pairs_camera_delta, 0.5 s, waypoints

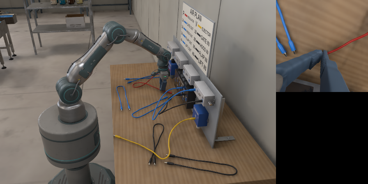R 166 -19 1717, 1 87 49, -15 -49 86, 2. Base. Camera 1663, -1 -87 -50

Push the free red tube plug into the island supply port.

position x=+1 y=+5 z=+3 rotation rx=+0.3 ry=+0.1 rz=-0.2 grip=+4 | base forward=+0 left=+0 turn_left=+0.0
